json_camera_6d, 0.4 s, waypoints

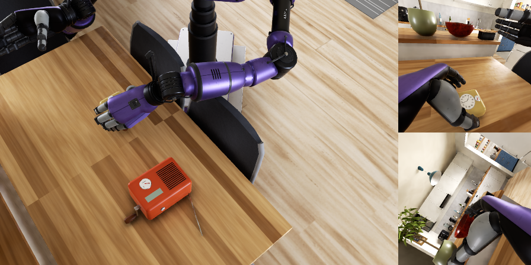R -656 -318 1304, -9 77 -63, -100 -9 4, 168, tips 26 -18 216, 37 182 218, 7 183 219, -22 184 213, -49 181 180. L -344 -124 1531, -38 -5 92, 80 -53 30, 136, tips 27 -2 218, 37 -164 220, 7 -165 219, -22 -164 213, -48 -165 188. Camera 1330, 0 -52 -85
{"right": {"position": [-0.656, -0.318, 1.304], "rotation": [0.024, -0.633, -0.774, -0.996, -0.085, 0.040], "gripper": 0.168, "thumb": [0.026, -0.018, 0.216], "index": [0.037, 0.182, 0.218], "middle": [0.007, 0.183, 0.219], "ring": [-0.022, 0.184, 0.213], "little": [-0.049, 0.181, 0.180]}, "left": {"position": [-0.344, -0.124, 1.531], "rotation": [-0.472, -0.849, -0.238, 0.797, -0.526, 0.298], "gripper": 0.136, "thumb": [0.027, -0.002, 0.218], "index": [0.037, -0.164, 0.220], "middle": [0.007, -0.165, 0.219], "ring": [-0.022, -0.164, 0.213], "little": [-0.048, -0.165, 0.188]}}

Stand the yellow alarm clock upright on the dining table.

{"right": {"position": [-0.656, -0.318, 1.304], "rotation": [0.024, -0.634, -0.773, -0.996, -0.085, 0.039], "gripper": 0.168, "thumb": [0.026, -0.018, 0.216], "index": [0.037, 0.182, 0.218], "middle": [0.007, 0.183, 0.219], "ring": [-0.022, 0.184, 0.213], "little": [-0.049, 0.181, 0.180]}, "left": {"position": [-0.354, -0.117, 1.574], "rotation": [-0.472, -0.849, -0.239, 0.797, -0.526, 0.297], "gripper": 0.134, "thumb": [0.026, -0.002, 0.217], "index": [0.037, -0.162, 0.220], "middle": [0.007, -0.162, 0.219], "ring": [-0.022, -0.163, 0.213], "little": [-0.048, -0.165, 0.187]}}
